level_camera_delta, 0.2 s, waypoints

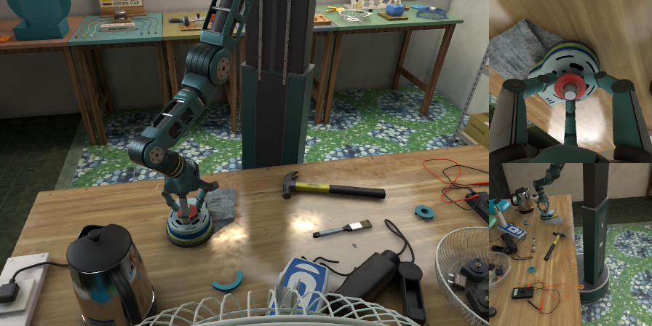R -159 686 724, 2 100 5, -80 4 -59, 51, tips 0 -35 152, 29 17 152, -29 17 152. Base. Camera 766, 0 59 81, 100 0 0

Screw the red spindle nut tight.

R500500500500556502485t500507498i490494497m510494497 B500500500
